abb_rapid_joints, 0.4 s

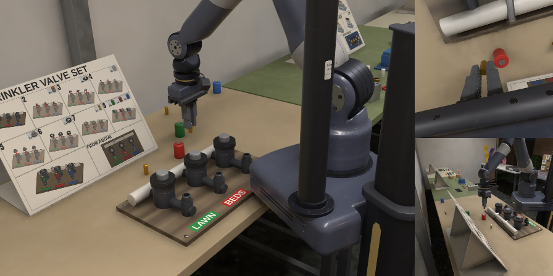R joints -29 38 96 0 45 3, 430 205 100, 1 0 -100, -45 89 0, 11. Torso joints 541. Base. Camera -694 640 646, 82 -36 -44, -42 -91 -5
MoveAbsJ [-29.0,38.2,96.4,-0.4,44.7,2.6], vmax, fine, tool0;
g_MoveTo 11.2;
Set_torso [541.3];
Set_base [0.0,0.0,0.0];

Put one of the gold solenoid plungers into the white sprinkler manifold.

MoveAbsJ [-38.1,26.4,109.4,-0.4,43.9,11.7], vmax, fine, tool0;
g_MoveTo 8.7;
